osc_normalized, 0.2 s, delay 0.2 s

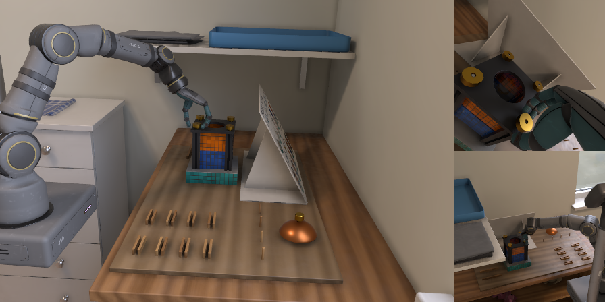R 431 357 996, -1 -1 -100, 100 -5 -1, 32, tips 13 17 104, 21 62 105, 5 61 105. Base. Camera 601 -832 1344, -6 94 -34, 100 7 3

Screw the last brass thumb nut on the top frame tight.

[-0.001, -0.001, -0.005, -0.002, 0.001, 0.559, 0.20, 0.000, 0.000, 0.000, 0.000, 0.000, 0.000, 0.000, 0.000, 0.000, 0.000, 0.000, 0.000]
